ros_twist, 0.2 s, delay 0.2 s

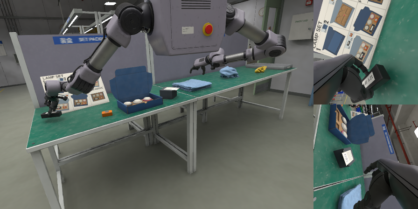R 436 -359 201, 62 -23 -75, 56 79 23, 56, tips 15 -2 124, 25 95 126, 5 43 74, -11 40 66, -27 37 59. L 521 700 56, 2 48 -88, -100 7 2, 22, tips 14 -20 124, 22 -69 125, 5 -45 63, -12 -42 56, -28 -40 51. Base. Camera -665 385 410, 89 -32 -33, -36 -93 -7

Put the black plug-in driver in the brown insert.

right_twist: {linear: {x: 0.000, y: 0.000, z: 0.000}, angular: {x: 0.00, y: 0.00, z: 0.00}}
right_gripper: {position: 0.056}
right_thumb: {thumb_x: 0.000, thumb_y: 0.000, thumb_z: 0.000}
right_index: {index_x: 0.000, index_y: 0.000, index_z: 0.000}
right_middle: {middle_x: 0.000, middle_y: 0.000, middle_z: 0.000}
right_ring: {ring_x: 0.000, ring_y: 0.000, ring_z: 0.000}
right_little: {little_x: 0.000, little_y: 0.000, little_z: 0.000}
left_twist: {linear: {x: 0.000, y: 0.000, z: 0.000}, angular: {x: 0.00, y: 0.00, z: 0.00}}
left_gripper: {position: 0.007}
left_thumb: {thumb_x: 0.000, thumb_y: 0.000, thumb_z: 0.000}
left_index: {index_x: 0.000, index_y: 0.000, index_z: 0.000}
left_middle: {middle_x: 0.000, middle_y: 0.000, middle_z: 0.000}
left_ring: {ring_x: 0.000, ring_y: 0.000, ring_z: 0.000}
left_little: {little_x: 0.000, little_y: 0.000, little_z: 0.000}
cmd_vel: {linear: {x: -0.148, y: -0.118}, angular: {z: -0.20}}
